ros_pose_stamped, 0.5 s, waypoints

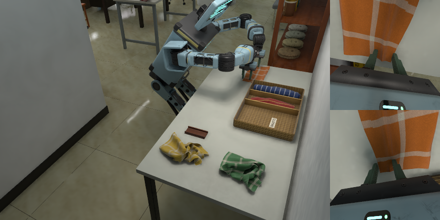R 484 16 817, 0 0 -100, 100 0 1, 40. L 497 220 819, 0 0 -100, -100 1 0, 40. Base. Camera 811 -1714 1825, -41 69 -60, 88 47 -7
right_pose: {position: {x: 0.4844, y: 0.0158, z: 0.8171}, orientation: {x: 0.706, y: 0.708, z: 0.002, w: 0.001}}
right_gripper: {position: 0.0397}
left_pose: {position: {x: 0.4972, y: 0.2197, z: 0.8190}, orientation: {x: -0.705, y: 0.709, z: -0.002, w: 0.001}}
left_gripper: {position: 0.0403}
base: {forward: 0.0000, left: 0.0000, turn_left: 0.000}

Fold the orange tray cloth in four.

right_pose: {position: {x: 0.4791, y: 0.0152, z: 0.8394}, orientation: {x: 0.706, y: 0.708, z: 0.002, w: 0.002}}
left_pose: {position: {x: 0.4919, y: 0.2187, z: 0.8413}, orientation: {x: -0.705, y: 0.709, z: -0.002, w: 0.001}}
base: {forward: 0.0000, left: 0.0001, turn_left: 0.000}
